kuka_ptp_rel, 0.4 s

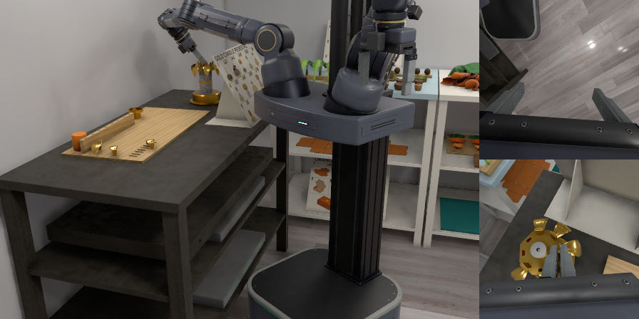R joints 65 58 -69 40 23 93 -73, -10 -745 192, -53 29 -79, 48 88 0, 4. L joints 25 -3 -5 102 -19 71 -31, 311 438 329, 0 0 -100, 9 100 0, 110. Torso joints 585. Base. Camera 1226 1123 581, -57 -74 -35, -79 61 -3

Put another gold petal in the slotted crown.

R: PTP_REL {A1 0.02, A2 0.27, A3 0.11, A4 -0.07, A5 0.02, A6 -0.15, A7 0.26}
R: GRIP(18.8)
